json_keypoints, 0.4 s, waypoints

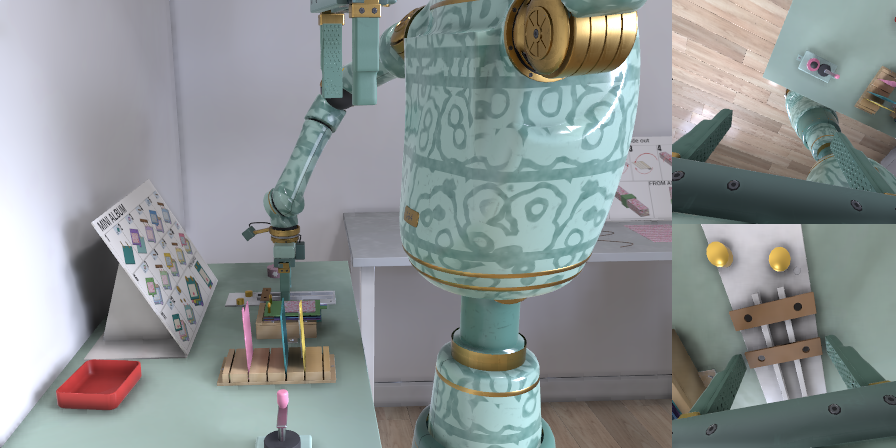R 275 -462 802, 1 0 -100, -20 -98 0, 89. L 332 318 1292, 0 0 -100, 0 -100 0, 110. Base. Camera 495 935 1321, -23 -94 -25, -97 24 -1
{"right": {"points": [274.3, -462.4, 922.1, 286.2, -408.5, 802.4, 264.3, -515.5, 801.9]}, "left": {"points": [332.6, 318.1, 1411.7, 332.6, 253.0, 1291.7, 332.4, 383.0, 1291.7]}, "base": [0.0, 0.0, 0.000]}

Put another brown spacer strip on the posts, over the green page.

{"right": {"points": [274.7, -462.0, 928.1, 285.4, -414.5, 808.3, 266.1, -508.8, 807.9]}, "left": {"points": [332.6, 318.1, 1411.6, 332.5, 253.1, 1291.7, 332.3, 383.1, 1291.6]}, "base": [0.0, -0.1, 0.000]}
